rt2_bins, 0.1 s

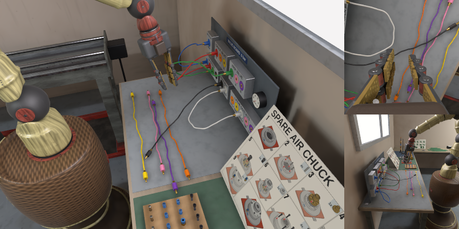R 498 -94 1000, 17 -10 -98, -98 -13 -15, 27. Base. Camera 256 -801 1506, 24 71 -66, 91 -40 -9

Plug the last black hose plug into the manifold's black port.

0 119 124 121 129 126 114 204 128 128 128
